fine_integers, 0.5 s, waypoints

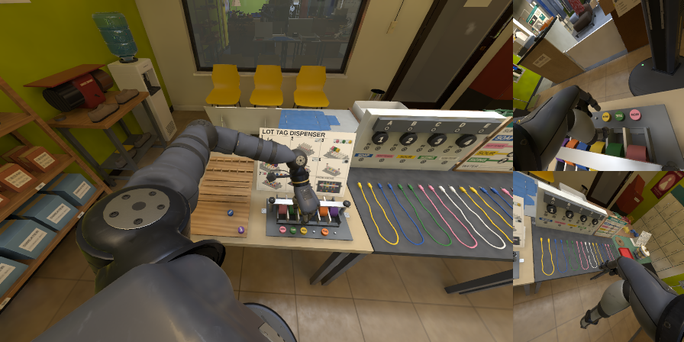R 533 -256 505, 0 0 -100, 100 0 0, 96, tips 15 -12 123, 21 106 124, 4 106 125, -13 107 122, -28 104 102. L 453 183 98, 1 0 -100, 38 93 0, 22, tips 15 -21 125, 15 -72 126, 6 -43 74, -10 -40 66, -22 -39 60. Base. Head 46 45. Camera 107 58 678, 49 50 -71, 72 -70 0
53265,-25554,50472,-22209,-22188,4,9600,1495,-1204,12306,2111,10565,12424,395,10633,12532,-1255,10669,12163,-2815,10436,10223,45263,18343,9764,5997,30718,-13,2206,1460,-2080,12495,1487,-7247,12553,616,-4326,7405,-985,-4003,6588,-2158,-3859,5969,0,0,0,8017,7938

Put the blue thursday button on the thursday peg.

53242,-25542,50497,-22215,-22197,3,9600,1492,-1200,12307,2112,10562,12425,393,10631,12533,-1256,10666,12164,-2816,10434,10224,39526,27214,11726,14418,27838,50,2204,1461,-2176,12457,1508,-7225,12551,609,-4328,7417,-990,-4000,6579,-2136,-3855,5975,0,2,1,7994,7936
